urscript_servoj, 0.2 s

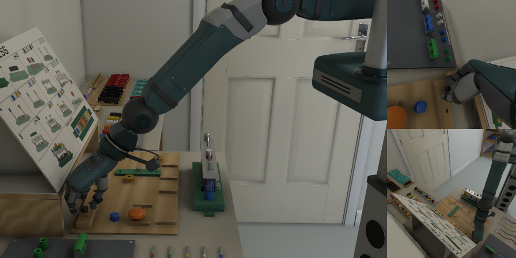R joints -88 80 56 4 -28, 85 738 42, 28 10 -95, -34 94 0, 13, tips 15 27 125, 16 67 125, 7 43 74. Torso joints 770. Base. Camera -768 759 558, 89 -27 -37, -28 -96 3
servoj([-1.5403, 1.3904, 0.9778, 0.0673, -0.4865])
rq_move(221)
set_thumb([0.015, 0.027, 0.125])
set_index([0.016, 0.067, 0.125])
set_middle([0.007, 0.043, 0.074])
set_torso([0.770])
set_base([0.000, 0.000, 0.0000])

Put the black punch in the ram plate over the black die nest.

rq_move(243)
set_thumb([0.015, 0.033, 0.125])
set_index([0.016, 0.062, 0.125])
set_middle([0.007, 0.044, 0.074])
set_base([0.000, 0.000, 0.0002])
